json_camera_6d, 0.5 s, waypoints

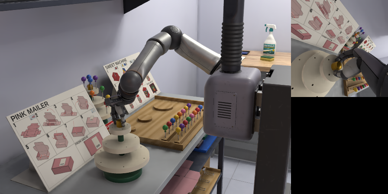R -97 94 1193, 3 94 33, -46 -27 84, 22, tips 4 21 103, 20 54 104, 5 57 105, -8 34 49. Base. Camera 676, -3 -95 -32
{"arm": {"position": [-0.097, 0.094, 1.193], "rotation": [-0.887, 0.179, -0.426, -0.461, -0.274, 0.844], "gripper": 0.022, "thumb": [0.004, 0.021, 0.103], "index": [0.020, 0.054, 0.104], "middle": [0.005, 0.057, 0.105], "ring": [-0.008, 0.034, 0.049]}, "base": [0.000, 0.000, 0.000]}

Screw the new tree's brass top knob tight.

{"arm": {"position": [-0.095, 0.093, 1.193], "rotation": [-0.660, 0.265, -0.703, -0.751, -0.191, 0.632], "gripper": 0.032, "thumb": [0.011, 0.017, 0.104], "index": [0.020, 0.061, 0.105], "middle": [0.006, 0.061, 0.105], "ring": [-0.008, 0.034, 0.054]}, "base": [0.000, 0.000, 0.000]}
